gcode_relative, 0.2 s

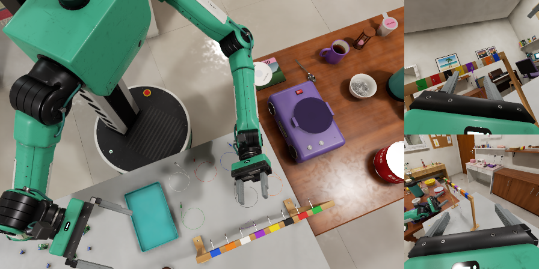R 428 -451 465, 91 17 -38, 21 -97 8, 110. L 667 -208 307, 35 -83 44, -66 -55 -51, 60. Camera 585 -346 1151, -14 27 -95, 89 45 -1

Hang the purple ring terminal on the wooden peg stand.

T2 G91 G1 X-6.9 Y14.9 Z-7.0
